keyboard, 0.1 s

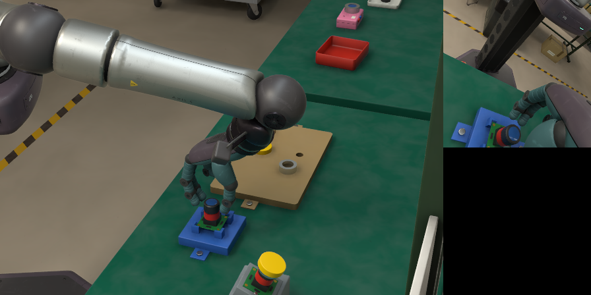R -36 709 946, 0 100 0, -82 0 57, 36, tips 15 21 124, 24 72 125, 6 72 125, -10 40 66, -22 39 59. Camera 1577, -2 54 84, 100 3 0

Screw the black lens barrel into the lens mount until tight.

> x4 thumb 0 2 0 index 0 -3 0 middle 0 -3 0
